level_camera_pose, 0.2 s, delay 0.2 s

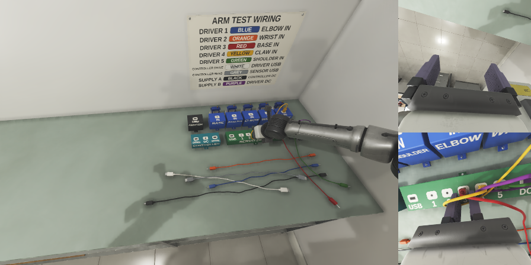R 282 593 451, -5 88 47, 99 0 11, 20. L -386 253 10, 0 100 0, 98 0 17, 94. Base. Head -10 52. Camera 1471, 0 79 62, 100 0 0
R571648363495588547599500511020 L403563253500600500598500517094 B500500500 E500500

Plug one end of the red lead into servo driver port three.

R571647362495588546599500511022 L403563252
